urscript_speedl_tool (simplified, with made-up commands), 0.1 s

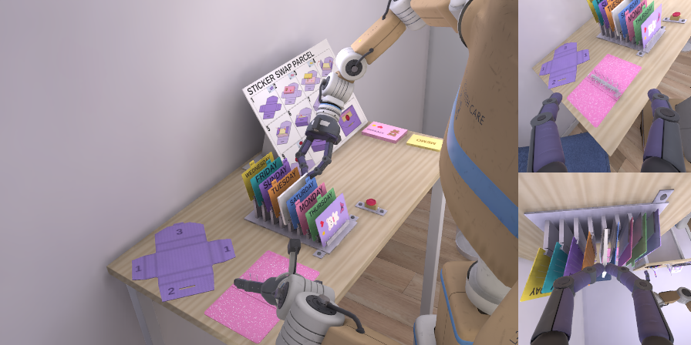R 52 707 1079, -40 63 -67, 78 -15 -61, 0, tips 0 -9 145, 0 8 146. L -34 699 698, -19 60 78, 98 21 7, 126, tips 0 75 146, 0 -74 147. Base. Camera 820, -5 54 84, 99 10 0

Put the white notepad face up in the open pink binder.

right: speedl(in_tool([0.000, 0.000, 0.000, 0.00, 0.00, 0.00]), a=5)
right: rq_move(255)
right: set_thumb([0.000, 0.018, -0.004])
right: set_index([0.000, -0.021, -0.015])
left: speedl(in_tool([0.000, 0.000, 0.000, 0.00, 0.00, 0.00]), a=5)
left: rq_move(0)
left: set_thumb([0.000, 0.000, 0.000])
left: set_index([0.000, 0.000, 0.000])
set_base([0.000, 0.000, 0.00])
